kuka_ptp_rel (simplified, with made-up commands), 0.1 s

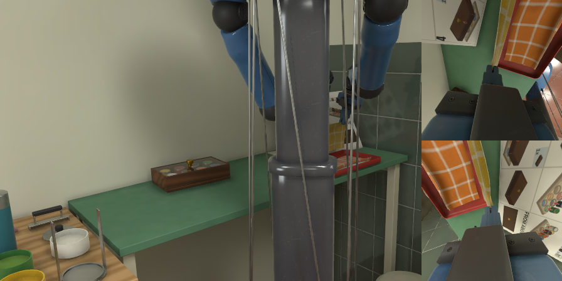R joints -3 40 60 12 -88 -135, 702 -137 168, 20 22 -96, 63 72 30, 2. L joints -32 25 84 -17 -106 -14, 548 -2 167, 20 22 -96, -63 -72 -29, 2. Torso joints 816. Base. Camera -1232 -57 537, 94 26 -22, 25 -97 -6

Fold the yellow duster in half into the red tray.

R: PTP_REL {A1 0.16, A2 -0.23, A3 -0.34, A4 0.04, A5 0.53, A6 -0.28}
R: GRIP(1.3)
L: PTP_REL {A1 -0.26, A2 -0.06, A3 -0.62, A4 -0.21, A5 0.54, A6 0.34}
L: GRIP(0.2)
